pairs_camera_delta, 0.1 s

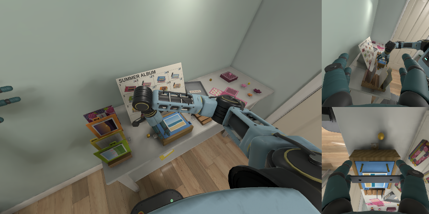R -13 91 577, 22 54 81, -48 -66 57, 97, tips 19 -59 133, 19 54 134, -19 66 131, -19 -65 131. L -428 -11 310, 83 -30 46, 55 43 -72, 112, tips 19 66 131, 19 -66 131, -19 -66 131, -19 66 131. Base. Head -20 49. Camera 590, 0 -66 -75

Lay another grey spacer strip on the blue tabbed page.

R: position x=-1 y=+3 z=+2 rotation rx=-1.0 ry=-1.1 rz=+0.9 grip=-1 thumb thumb_x=+0 thumb_y=-1 thumb_z=+0 index index_x=+0 index_y=+0 index_z=+0 middle middle_x=+0 middle_y=-9 middle_z=+3 ring ring_x=+0 ring_y=+9 ring_z=+3 | L: position x=+0 y=+0 z=+0 rotation rx=+0.0 ry=-0.1 rz=+0.0 | base forward=+0 left=+0 turn_left=+0.0
